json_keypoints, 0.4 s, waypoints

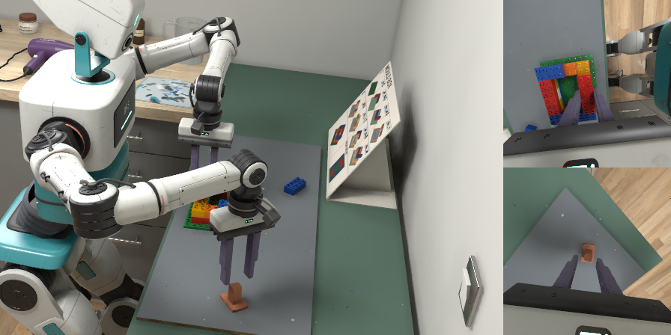R 465 -328 82, 0 0 -100, -82 -57 0, 45. L 341 12 88, 0 0 -100, -100 -1 0, 30. Base. Camera 517 -1508 1024, -3 87 -50, 99 9 9
{"right": {"points": [464.9, -327.8, 202.5, 491.3, -309.3, 82.4, 437.9, -346.0, 82.5]}, "left": {"points": [341.4, 12.2, 207.5, 316.3, 12.0, 87.5, 366.7, 12.4, 87.5]}, "base": [0.0, 0.0, 0.000]}

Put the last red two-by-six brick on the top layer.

{"right": {"points": [464.9, -327.8, 202.5, 491.3, -309.3, 82.5, 437.8, -346.1, 82.6]}, "left": {"points": [341.7, 14.1, 195.2, 321.6, 14.0, 75.2, 362.0, 14.2, 75.2]}, "base": [0.1, 0.0, 0.000]}
